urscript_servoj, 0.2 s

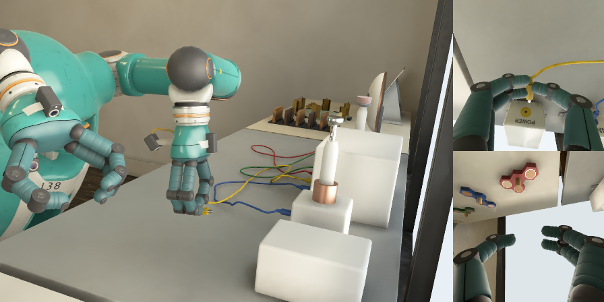R joints 79 117 -40 140 57 -67 -4, 510 -382 1002, 78 -25 -57, 30 95 1, 37, tips 0 -28 129, 12 27 130, -12 27 130. L joints 121 23 -67 79 84 -93 -8, 514 -118 898, 14 -7 -99, -1 100 -8, 3, tips 0 13 131, 12 -6 132, -12 -8 132. Torso joints 362. Base. Camera 812 -754 1189, -35 90 -25, 92 38 8
servoj([1.3726, 2.0432, -0.6973, 2.4474, 0.9868, -1.1710, -0.0743]) # right
rq_move(180) # right
set_thumb([0.000, -0.028, 0.129]) # right
set_index([0.012, 0.027, 0.130]) # right
set_middle([-0.012, 0.027, 0.130]) # right
servoj([2.1175, 0.4061, -1.1768, 1.3771, 1.4733, -1.6209, -0.1315]) # left
rq_move(250) # left
set_thumb([0.000, 0.013, 0.131]) # left
set_index([0.012, -0.006, 0.132]) # left
set_middle([-0.012, -0.008, 0.132]) # left
set_torso([0.362])
set_base([0.000, 0.000, 0.0000])

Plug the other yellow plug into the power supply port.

servoj([1.3735, 2.0383, -0.6941, 2.4479, 0.9873, -1.1784, -0.0751]) # right
rq_move(181) # right
set_thumb([0.000, -0.027, 0.129]) # right
set_index([0.012, 0.026, 0.130]) # right
set_middle([-0.012, 0.026, 0.130]) # right
servoj([2.1164, 0.4088, -1.1760, 1.3801, 1.4736, -1.6203, -0.1310]) # left
rq_move(255) # left
set_thumb([0.000, -0.008, 0.115]) # left
set_index([0.012, 0.011, 0.120]) # left
set_middle([-0.012, 0.011, 0.119]) # left
set_base([0.003, -0.009, -0.0010])
